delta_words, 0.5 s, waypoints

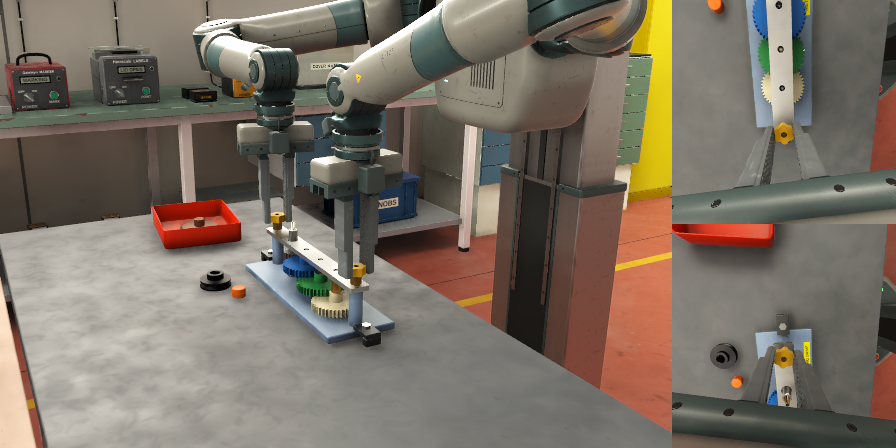R -106 382 1248, 0 100 0, 96 0 26, 27. L 31 381 988, 0 100 1, 83 0 56, 27. Base. Camera 1286, 0 30 95, 100 0 0

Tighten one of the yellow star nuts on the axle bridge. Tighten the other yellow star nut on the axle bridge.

R right 0 cw 66 close 27 L near 1 tipnear 1 cw 67 close 27 B500500500
